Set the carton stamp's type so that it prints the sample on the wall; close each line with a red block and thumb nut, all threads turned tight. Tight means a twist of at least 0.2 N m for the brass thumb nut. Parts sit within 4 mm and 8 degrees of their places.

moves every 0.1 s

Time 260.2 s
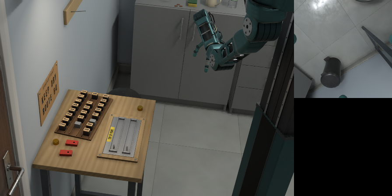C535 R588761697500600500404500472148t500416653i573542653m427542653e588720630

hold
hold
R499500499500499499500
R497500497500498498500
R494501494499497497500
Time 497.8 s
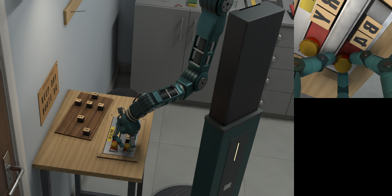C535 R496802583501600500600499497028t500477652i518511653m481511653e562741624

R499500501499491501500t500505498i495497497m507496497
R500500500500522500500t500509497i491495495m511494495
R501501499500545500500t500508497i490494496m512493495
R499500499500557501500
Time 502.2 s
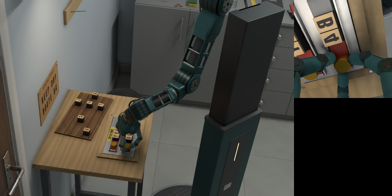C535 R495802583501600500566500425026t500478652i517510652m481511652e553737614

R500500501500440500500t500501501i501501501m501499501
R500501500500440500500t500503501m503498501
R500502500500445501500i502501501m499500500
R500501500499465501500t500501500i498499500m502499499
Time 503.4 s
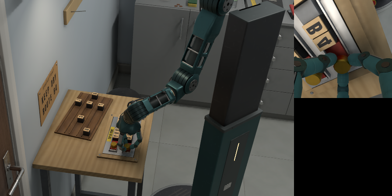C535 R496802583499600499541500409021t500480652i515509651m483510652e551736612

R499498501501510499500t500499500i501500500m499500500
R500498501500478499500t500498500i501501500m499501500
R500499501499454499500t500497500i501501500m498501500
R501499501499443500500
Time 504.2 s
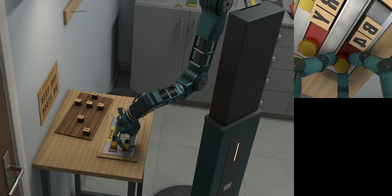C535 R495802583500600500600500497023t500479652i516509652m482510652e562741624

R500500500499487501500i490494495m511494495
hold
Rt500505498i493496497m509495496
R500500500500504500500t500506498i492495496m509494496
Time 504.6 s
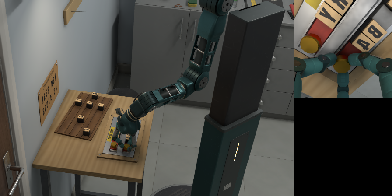C535 R496802583500600500600500501021t500480651i515509651m483510652e564741626

R500500500500524500500
R499500499500546500500
R499500499500558500500
R499500499500560500500
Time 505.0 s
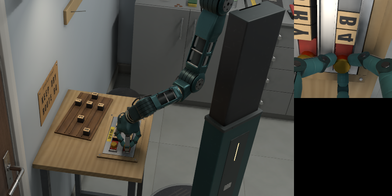C535 R496802583500600499580500440021t500480651i515509651m483510652e558740620

R499500499500560500500
R498499500501556500500t500505498i494496497m507496497
R498499501501535499500t500502499i498499499m502499499
R499498501500510499500t500499500i501500500m499500500
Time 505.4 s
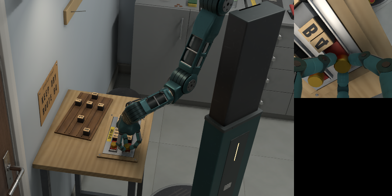C535 R495802582500600500530500404022t500480652i516509652m483510652e549735611

R499498501500479499500t500498500m499501500
R500499500500454500500t500498500i501500500m498501500
R501499501500442500500i500500499
R501500501500441500500t500501501i501500501m501499501
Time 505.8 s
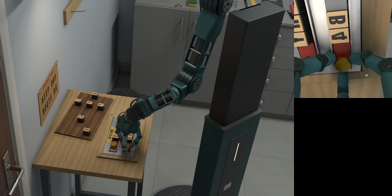C535 R495802583500600500574500433026t500478652i518510652m481511652e555738617

R500501501500441500500t500503501m503498501
R500502500500445500500i501501501
R499501500499465501500t500502499i496498498m503498498
R500501501499491501500t500505497i491495496m507496496
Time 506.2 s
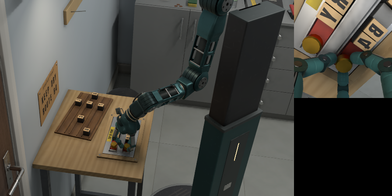C535 R495802583500600500600500499024t500480652i518510652m483510653e563741625

R501501501500522500500t500508496i488493494m511494494
R501501500500545499500t500504498i493496497m508496496
R501500500500557500500
R500500500500559500500t500505498i493496497m508495496
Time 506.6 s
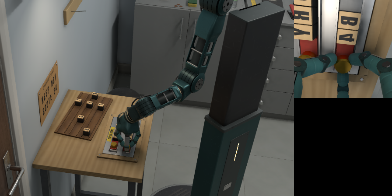C535 R495802583500600500580500440022t500481652i516509652m483510652e558740620

R500500499500560500500t500506498i492496497m509494496
R500499499500556500500t500505498i494496497m507495496
R500499500501535500500t500501499i498499499m502498499
R500499500501510499500t500499500i501500500m499500500
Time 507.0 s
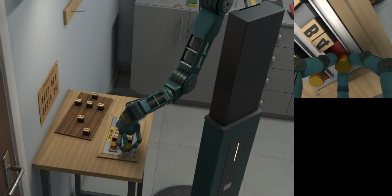C535 R495802583499600500530500405022t500481652i517510652m483510652e549735611

R500498499500479499500t500498500i501501500m499501500
R500498499499454499500t500498500i501501500m498501500
R501499500500442500500t500498500i501501500m498501500
R501500501500441500500m502499500
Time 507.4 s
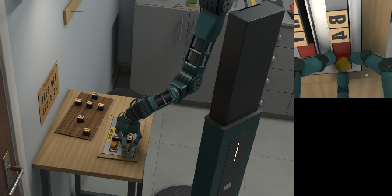C535 R495802582500600500574500432027t500478652i519511652m482511652e555738616

R501501501500441500500t500502500i497498499m504498499
R500502501499445501500t500506499i492495497m508495497
R499501501499465501500t500508497i489494495m510494495
R499500501500491501500
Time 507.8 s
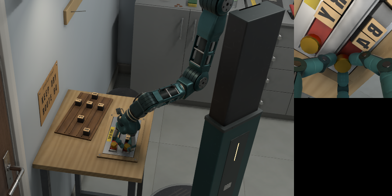C535 R495802583500600500600500499022t500480651i516509651m484509652e563741625

R500500500500522500500
R499500500500545500500
R499500500500557500500t500505498i494496497m507496496
R499500500500560500500t500505498i492496497m508495496
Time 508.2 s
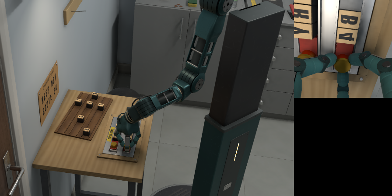C535 R495802582500600499580500441021t500480651i516509651m484509651e558740620

R499500501500561500500t500506498i492495496m509495496
R500499501501556500500t500504498i494497497m507496497
R500499501501536499500t500501499i498499499m502499499
R500498501501510499500t500499500i501500500m499500500
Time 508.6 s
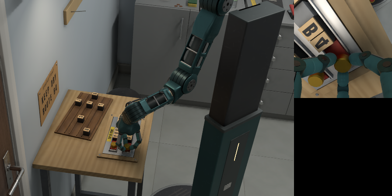C535 R495802582499600500530500405022t500480651i517510651m484509652e549735611

R500498501500479499500t500499500i501501500m499501500
R501499501500454500500t500498500m499501500
R501499501500443500500t500499500
R501499501500441500500t500501501i501501501m501499501
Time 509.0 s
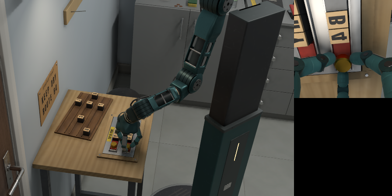C535 R495802583500600500580500440026t500478651i518511652m482510652e555738617

R500501500500440500500t500502501m499501501
R500502500500444500500t500503501
R500501500499465501500t500501500i497498499m503498499
R500500500499491501500t500504498i492496497m508495497
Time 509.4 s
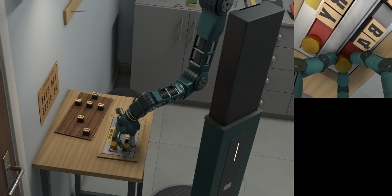C535 R495802583500600500600500499025t500479653i518510652m482510653e563741625

R501501501500522500500t500507496i489494495m512493494
R500501500500545500500t500505497i493496497m508495496
R500501500500557500500t500505498i495497498
R500500500500559500500t500506498i494496497
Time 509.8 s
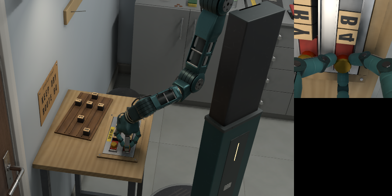C535 R495802583500600500586500449022t500480652i516509651m484509652e558739619

R500500500500560500500i493496497m509495496
R500500500501556500500t500505498i494496497m507496497
R500499500501535500500t500502499i498499499m502498499
R500499500500510500500t500499500i501500500m499500500
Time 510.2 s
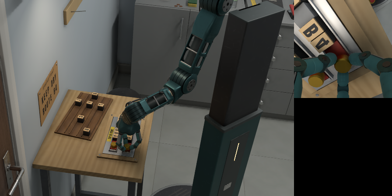C535 R495802583499600500529501404022t500480652i517510652m484510652e549735611

R500499500500479499500t500498500m499501500
R500499500500454499500t500498500i502501500m498501500
R501499501500442500500t500498500
R501499501499441500500t500502500i501501500m502499500
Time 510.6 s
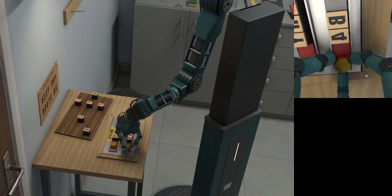C535 R495802583501600500581500441027t500477652i519511652m482511652e555738616

R500500500499441500500t500501500i498499500
R499501500500444501500t500504499i494497498m506496498
R499501500500465501500t500507497i490494496m510494495
R500501501499491501500t500507497i490494495
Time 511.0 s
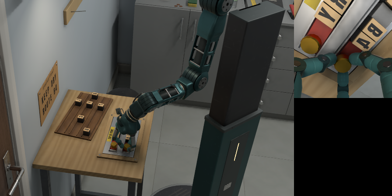C535 R495802583500600501600500499022t500480651i517510651m484509652e563741625

R500501500499522500500
R500500500500545500500i492495496
R499500500500557500500
R499500500500559500500
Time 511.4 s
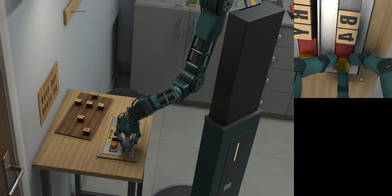C535 R495802582500600499580499440021t500480651i516509651m484509651e558739619

R499500500501560500500
R499499501501556500500t500504498i494497497m507496497
R500499501501536500500t500501499i498499499m502499499
R500499501500510500500t500499500i501500500m499500500
